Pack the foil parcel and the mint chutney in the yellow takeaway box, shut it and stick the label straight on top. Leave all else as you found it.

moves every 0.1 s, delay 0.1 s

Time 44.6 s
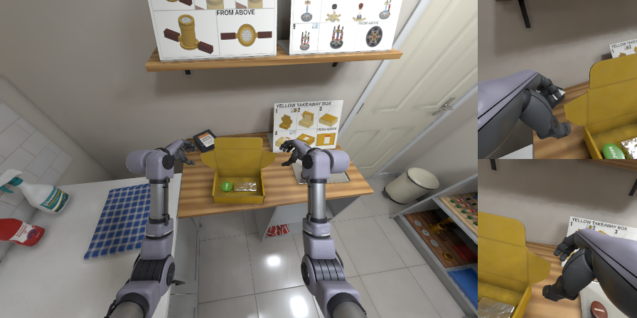C550 R548632367454586522509479597058t515509624i524583625m505580625r486580622l465582609e557634261 L451632366545586523510521403049t515485625i523421625m505421625r486421622l465421609e444635260 E500550

Rt500509500i500495500m500495500r500495500l501495500 L505503508t500497500i500505500m500505500r500505500l501505500
R499501500t500503500i500495500l501495500 Li500502500m500501500
Rt500503500 L500500500501499500500t501488498i500506499m500503499
Lt500498500i500501500m500501500
Rt500507499i500496499m500498499 Lt500496499i500503500m500502500
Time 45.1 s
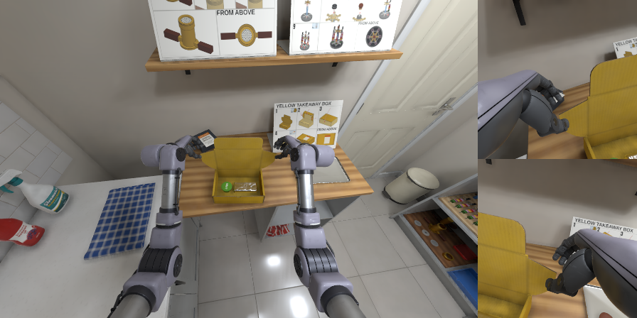C550 R544634373456586524510478597037t515520624i523572625m505572625r487572622l466573609e553631264 L455634373544586525512522403035t515477624i523428625m505427625r487428622l467427609e448631264 E500550

Rt500501500i500499500m500500499 Lt499505501i500499501
Ri500501500m500501500 Li500499500
L499501500
Lt500501500
Lm500499500
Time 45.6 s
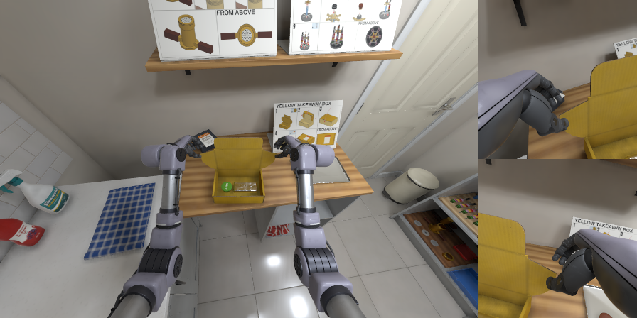C550 R544634373456586524510478597034t515523624i523571625m505572625r487572622l467573609e553631264 L455634373544586525512522403034t515478625i523429625m505429625r487428622l467428609e448631264 E500550

hold
hold
R495511504t500501500r500499500l500499500 L506510504t500499500i500501500m500501500r500501500
R491520507t500506499i500498500m500499500r500495500l501495500 L511521507t500498500r500502500l500502500
R490522507t500503500m500497500r500497500l501497500 L512522507499500500500t500495500i500504500m500505500r500505500l501505500
R491516505t500503500i500496500m500495500r500497500l501497500 L509517505i500504500
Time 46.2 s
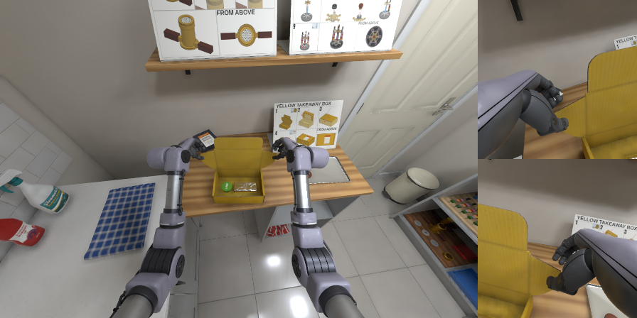C550 R542640375456586524510478597031t515525624i523571625m505571625r487569622l467570609e551631264 L458640374544586524512521403032t515477624i523429625m505429625r487430622l467429609e450631263 E500550

R494508503t500499500i500500501m500499500 L505508503t500494499i500502500m500501500
R498503501t500508498i500496499m500499499 Lt500499500m500501500
Rt500499500i500499500m500499500r500499500l500499500 Lt500498500i500501500
Rt500499500i500498499m500499500r500498500l500498500 Lt501493498i500504499m500503499r500504500l501504500
Rt500504500i500496500m500498500r500495500l501496500 Lt500498500i500502500m500502500r500503500l501503500
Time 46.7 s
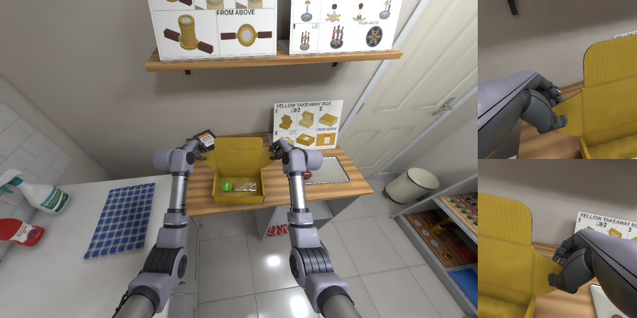C550 R539643376456586524510478597024t515529623i522567625m505568625r487567622l468568609e550631264 L460643375544587524512521403024t515471624i522433625m505433625r487433622l468433609e451631263 E500550

Rt500501501i500498500m500498500r500497500l501497500 Lt500497500i500504500m500504500r500505500l501505500
Rt500502501i500497501m500496501r500495500l501495500 Lr500505500l501505500
Rt500502501i500497501m500496501r500494500l501495500 Lt500498500i500504500m500504500r500505500l501505500
Rt500504500i500496500m500495500l501495500 Lt500497500i500504500m500504500r500505500l501505500
Rt500505500i499494500m500494500r501494500l501495500 Li500504500m500504500r500505500l501505500
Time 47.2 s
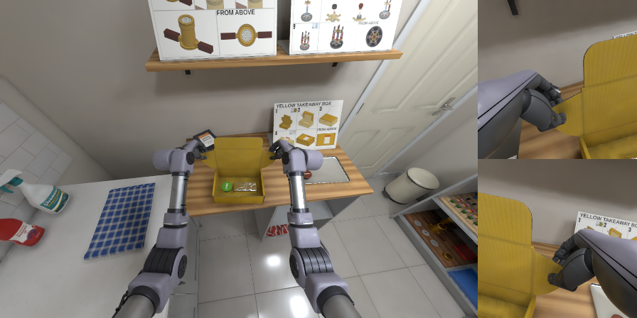C550 R539643376456586524510478597017t515531625i522563626m505563626r488559622l469561609e550631264 L460643375544587524512521403014t515467624i522438625m505438625r488441622l469440609e451631263 E500550

Rt500505500i499494500m500494500r501494500l501495500 Lt500497500i500504500m500504500r500505500l501505500
Rt500505500i499494500m500494500r501494500l501495500 Lt500497500i500504500m500504500r500505500l501505500
Rt500505500i499493500m500494500l501495500 Lt500497500i500504500m500504500r500504500
Rt500505500i499494500m500494500r500498499 Lt500497500i500504500m500504500
Rt500505498i500497498m500499499r500498499l501496500 Lt500501500i500505500m500505500r500500499
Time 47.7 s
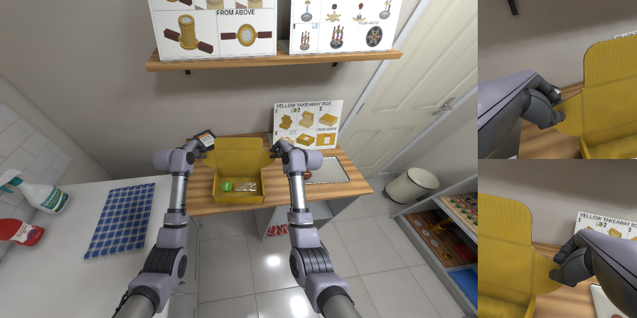C550 R539643376456586524510478597002t515537625i521554626m505554626r489553623l471553610e550631264 L460643375544587524512521403004t515463624i521444625m505444625r489447622l471447610e451631263 E500550

Rt501513495i500494497m500498498r500497499 Li500505500m500505500
Rt502520491i499491495m500497497r500496498 Lt500492497i500503498m500500499r500502499l500501500
Rt502520491m500496497 Lt501483494i500505497m500501498r500501500
Rt502520492i499489495m500495497r500495498l500499500
R501499499499501500500m500495498r500496498 L500500500500499500500t501487496r500502499
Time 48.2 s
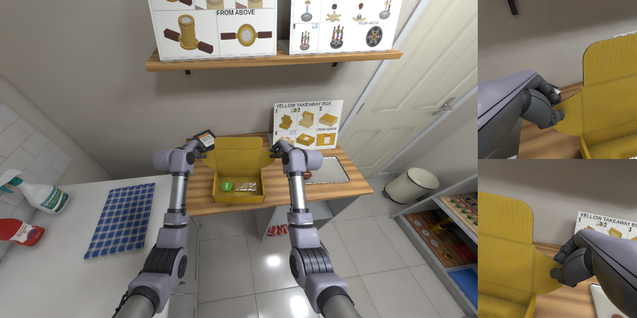C550 R539643376456586524510478597000t515540623i521553625m505553624r489552622l471550610e550631264 L460643375544587524512521403000t515460623i521447625m505446625r489447622l471448610e451631263 E500550

R500499496496507501500 L500500496497493499500t501489496i499507497m500503498r500503499
R499500493493513501500 L501499493493486498500
R498500491492516502500 L502500491491483498500
R498500491491517502500 L502500491491483498500t502489496m500503499r500504498
R497500491490516503500 L503500491491484497500t502486495r500505498
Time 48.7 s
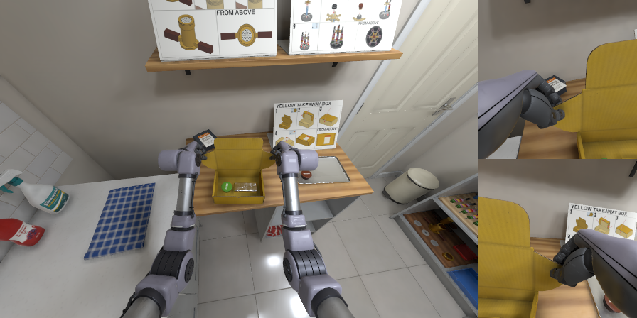C550 R539643373458588523529489595000t514540624i521552625m505553625r489554622l471550610e545632263 L460643372541588524532511406000t515461623i521447624m505446624r489446622l471448610e456632262 E500550

R496500492490515505500 L503500492490485495500t503484494i499507497m500504498
R496500493489514507500t504520492i499491497 L505500493489486493500t503482493i499508497m500505498r500506497
R495501494488513508500 L505501494488487492500
R494501494488513509500 L505501494489487491500l500501500
R494501493489513509500 L505501494489487490500r500504498
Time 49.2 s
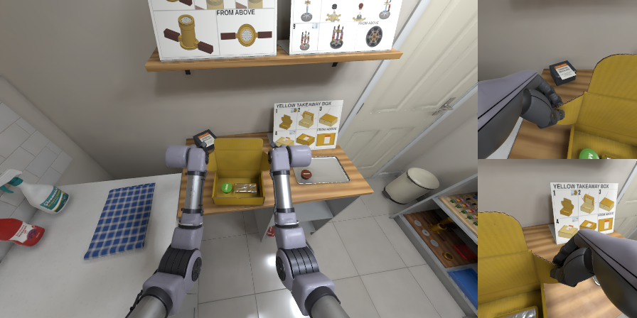C550 R538643369454587517553511584000t514539624i521552625m505553625r489553621l471550610e540629263 L462643368545587519556489418000t515461624i521448624m505447624r489447621l471449610e462630263 E500550

R494502493491514510500 L506502493490487490500r500503499
R493502494492514510500t503516494i499493497m500497499r500498499 L507502494492487490500t502486495i500506498m500503499r500502499
R492502493493513511500t501506498i500498499m500499500r500499500 L508502493493487490500t501495498i500502499m500501499r500501500
R492502493494510510500t500501500i500501500m500501500r500501500 L508502493494489490500t500499500i500499500m500499500r500499500l500499500
R491501492495506509500t500500499l500501500 L509501492495494491500t500500499
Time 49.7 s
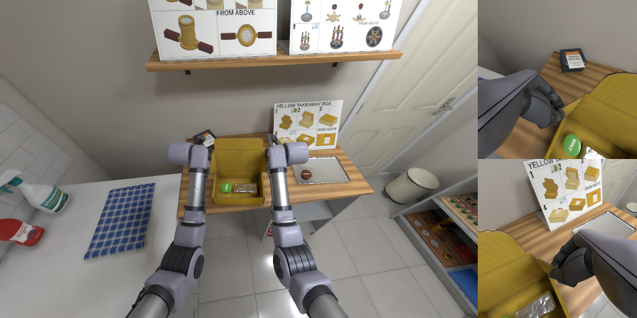C550 R535643365444581518568533565000t515537624i521553625m505553625r489552621l471550610e538627264 L465643365556581519570467436000t515462624i521448625m505447624r489448621l471449609e464628264 E500550

R490501492496502508500 L509500493496498492500t500499499
R490500492496500507500r500501500 L510500493497500493500r500499500l500499500
R490500493497499507500t500500499i500500499m500501499r500503500l499503500 L510500493497501493500t500500499i500500499m500499500r500498500l499497500
R489500494498497506500t500498500i500504499m500505500r499507500l499504500 L511500494498503494500t500503500i500495499m500495500r499493500l499496500
R487500495498496504500t500501500i500502499m500503500r500504500l499504500 L512500495498504496500t500501500i500499499m500497500r500496501l499495500
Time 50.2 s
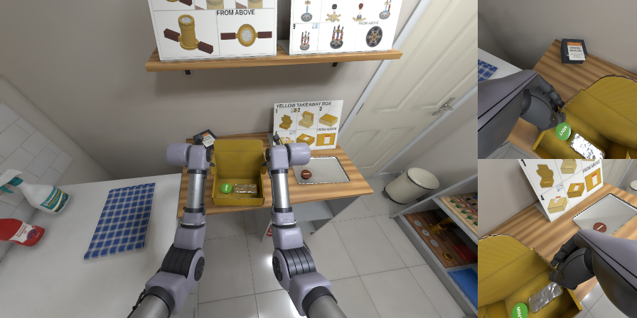C550 R530643361434574515565546560011t515533624i522560626m505557625r488556621l471552609e537629263 L469643361566574516566454441010t515467624i522440625m505443625r488444621l470446609e464629263 E500550

R486500496498495503500t500498499i500503498m500505500r499506501l499507500 L514500496499504497500t500503500i500497499m500494500r499494501l498493500
R487501498499495503500t500495499i501505498m500506500r499507501l498509500 L513500497499504497500t500507500i501494499m500493500r499492501l498490500
R490502499t499491499i501506498m500509501r499509500l497513500 L510501498499504498500t500509499i501493499m500492500r499491500
R493501499t499492499i501505498r499507500l498509500 Lt500507499i501495499l499493500
Ri500503499m500504500l499507500 Lt500504500i500496500r500497500l499494500
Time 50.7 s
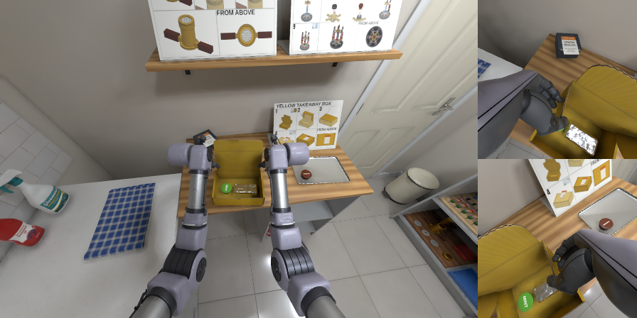C550 R526642360431572511561549562029t515524624i523570624m505566625r488566621l468565610e536628263 L473642359568572513563451439029t515476624i523430624m505433625r487433622l468435609e465629263 E500550

Rt500501500i500501500 Lt500499500l499496500
Rt500503501i500499501 Lt500497501i500500501r500499500
R501499502501498500500t500502501i500503502m500501500r500502500l500502500 L499498502502502500500t500497500i500498501m500498500r500498500l500498500
R507492508506494501500t500506499i500500501m500500499 L492491509506505499500t500493499i500501500m500499500
R512485514511491502500t501507498i500498500m500499499 L487484514511508498500t500493499i500503500m500501500
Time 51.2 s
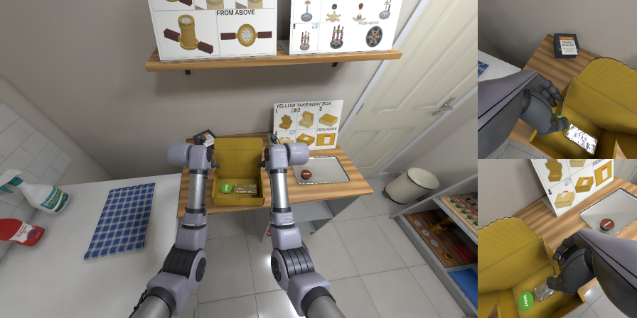C550 R526642360431572511560548564033t515524624i523575625m505569625r487570622l467570609e536628264 L473642360569571512561452437032t515476624i523425625m505431625r487430622l467430609e465629263 E500550

R513480515513490502500t500504499m500500499r500501500l500501500 L486480514513509498500t500497500m500501500r500499500l500499500
R512480511514490502500t500497501i500497500m500502501r500501500 L488481511514510498500t500504500m500498500r500499500l500499500
R509481507514490503500t500493502m500503501l500501500 L491481508514510498500t500507501i500501500r500499500l500499500
R507482505514491503500r500501500l500501500 L493483505514509498500i500499500m500497500r500499500l500499500
R506482506514491502500r500501500l500501500 L494482505514509498500t500504500r500499500l500499500
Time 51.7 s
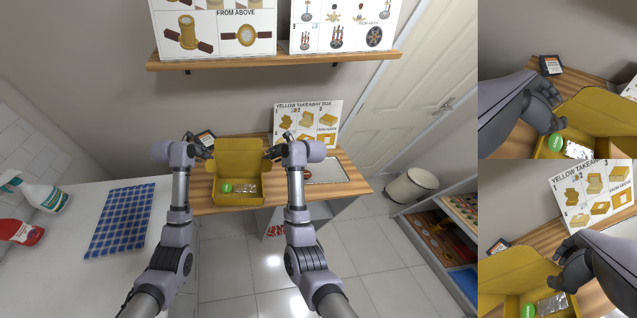C550 R532631366426565514544532584032t515524624i523572625m505571625r487571622l467572609e546629265 L467631366574566516546469417031t515476624i523429625m505430625r487429622l467428609e456629265 E500550

R505483505514490502500m500501500 L495483505514510498500t500502500
R504482506514490503500 L495481506514510498500
R504482507513491503500t500499499i500501500m500501500r500501500l500501500 L496482506514509497500t500501500m500499500r500499500l500499500
R501481508514491502500 L499480507514509497500
R497480509514490502500t500499500 L503480509514510498500
